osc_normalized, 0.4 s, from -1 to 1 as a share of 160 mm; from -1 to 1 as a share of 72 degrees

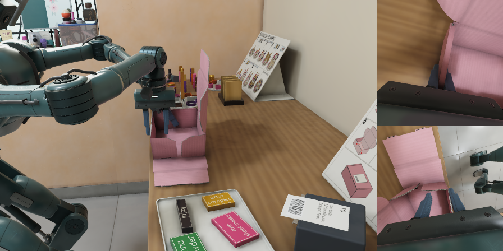R 492 -174 897, 0 -1 -100, -99 12 0, 41. L 581 43 833, 49 -6 -87, -14 -99 -1, 9. Base. Camera 395 -1077 1259, 19 91 -36, 98 -22 -3

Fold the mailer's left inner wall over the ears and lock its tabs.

[-0.039, -0.016, 0.027, 0.021, -0.012, 0.069, 0.25, -0.005, 0.004, 0.006, 0.000, 0.000, 0.000, 0.99, 0.000, 0.000, 0.000]
